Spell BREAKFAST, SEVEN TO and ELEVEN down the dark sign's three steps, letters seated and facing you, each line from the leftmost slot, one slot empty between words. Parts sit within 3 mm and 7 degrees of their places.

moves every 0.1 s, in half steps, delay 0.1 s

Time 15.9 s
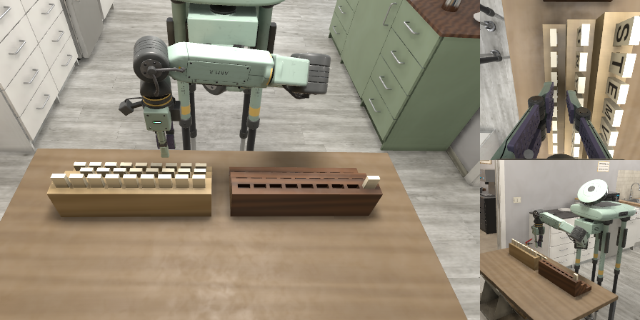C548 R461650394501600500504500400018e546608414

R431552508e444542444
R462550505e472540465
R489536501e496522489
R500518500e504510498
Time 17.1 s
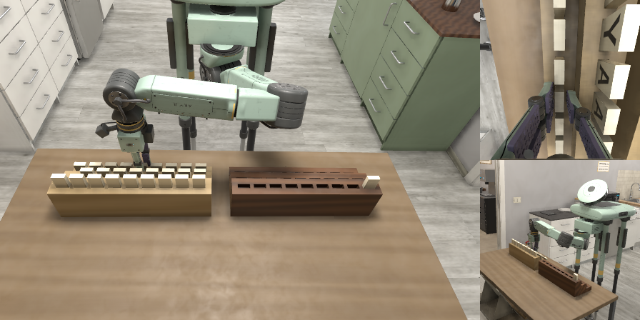C548 R445671395500600500504500400018e535619401

hold
R500500500500500500482
hold
hold
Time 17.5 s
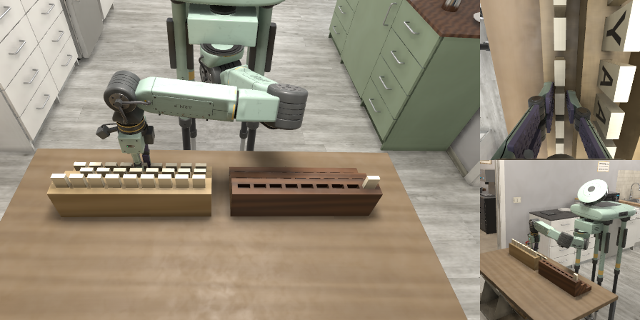C548 R445672395500600500504500400017e535620401

hold
hold
hold
R500498500
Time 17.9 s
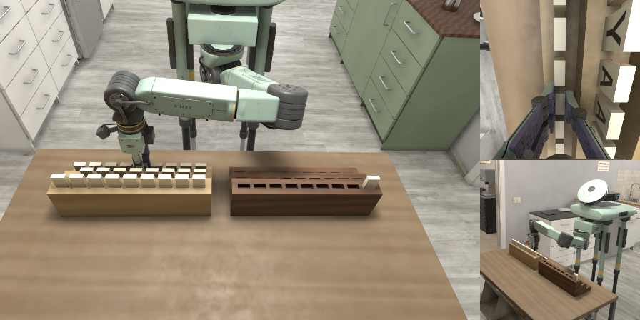C548 R445672395500600500504500400011e535620401

R500482500
R502464499
R500450500
R502442499
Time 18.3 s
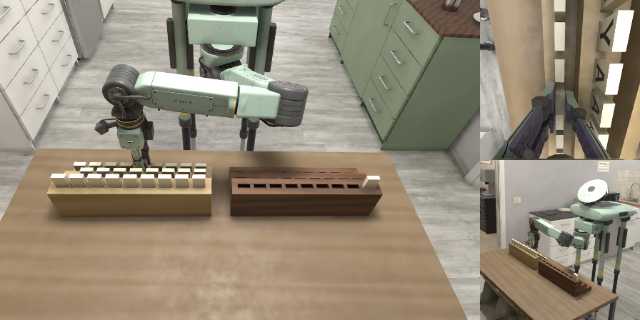C548 R445667395500600500504500400011e535618402

R512428498
R529420495
R560430492
R587452489
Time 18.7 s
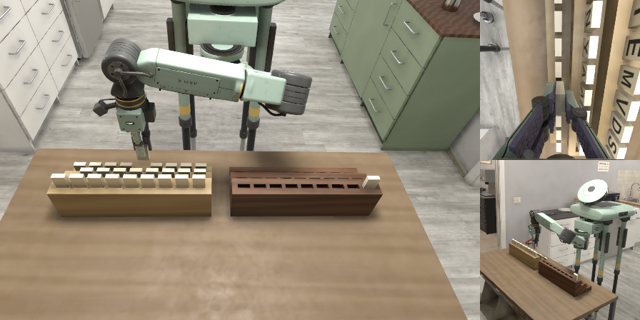C548 R450651395499600500504500400011e536612405

R603474485
R608486484
R609492486e577506565
R609494486e573502572
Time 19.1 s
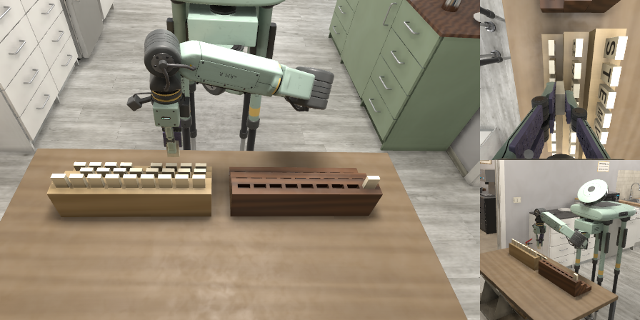C548 R471646392499600500504500400011e551615414

R610494485e565498578
R609494484e558500578
R609492484e549492581
R610492485e541490580
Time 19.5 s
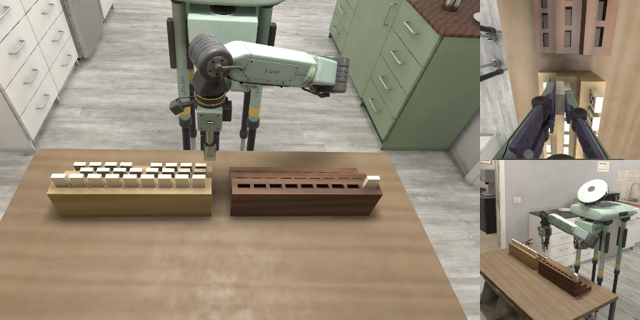C548 R494644389499600500504500400011e566615431

R610492485e537500571
R608492484e528494569
R606492485e522496561
R608492484e516490558
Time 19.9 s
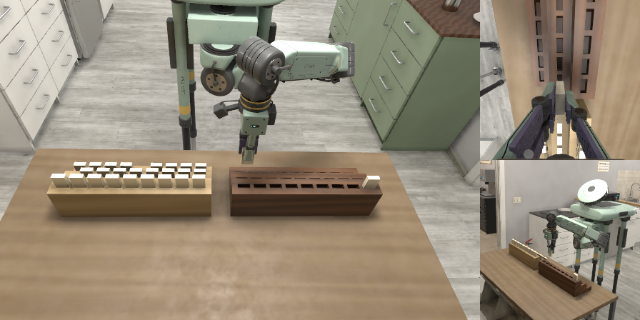C548 R518643385499600500504500400011e574615446

R609492484e511488553
R608492484e510496540
R608492484e509504529
R608492484e500488530
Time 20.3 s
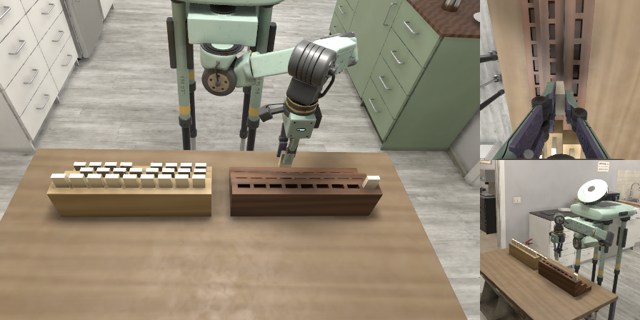C548 R541641382499600500504500400011e577613457

R608492484e498486526
R608492484
R609496484
R605502484
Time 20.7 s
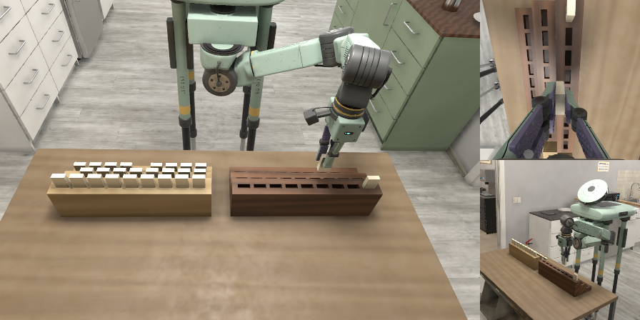C548 R565639379499600500504500400011e577612462

R593520486
R574538489
R544544492
R513538495
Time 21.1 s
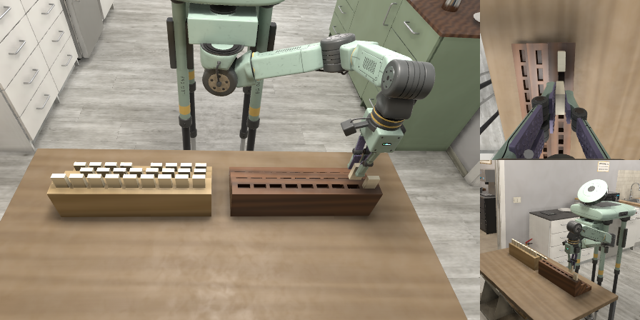C548 R583644377499600500504500400011e578616460

R501522497
hold
hold
hold
R499502498
